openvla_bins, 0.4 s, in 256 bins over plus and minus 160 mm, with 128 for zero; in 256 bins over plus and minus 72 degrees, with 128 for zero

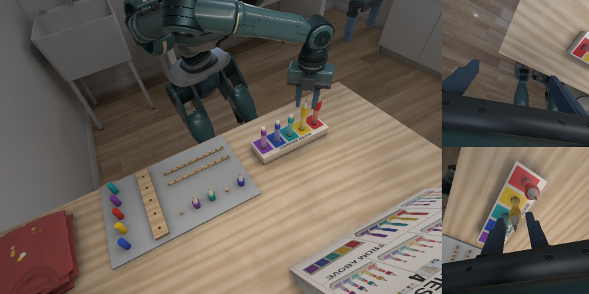R 249 -129 723, 14 64 75, 92 19 -34, 33. L 425 -361 757, 14 64 75, -77 55 -32, 110. Base. Camera 640, -14 -64 -75

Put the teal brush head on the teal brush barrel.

90 117 82 120 93 87 76 128 128 128 128 128 128 255 128 128 128
